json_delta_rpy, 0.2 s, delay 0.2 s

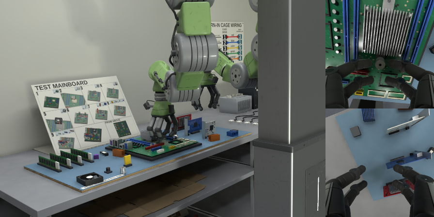R 492 -334 980, 0 0 -100, 26 97 0, 56, tips 19 -36 146, 18 36 147, -18 36 147, -18 -36 147. L 444 -28 902, 0 0 -100, 13 -99 0, 29, tips 19 22 131, 18 -23 131, -18 -19 131, -18 18 130. Base. Camera -613 968 1258, 72 -68 -16, -69 -72 -4

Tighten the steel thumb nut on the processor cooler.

{"left": {"position": {"x": 0.4, "y": -0.5, "z": -0.1}, "rotation": {"roll": 0.1, "pitch": 0.1, "yaw": 0.8}, "grip": 0.20}}
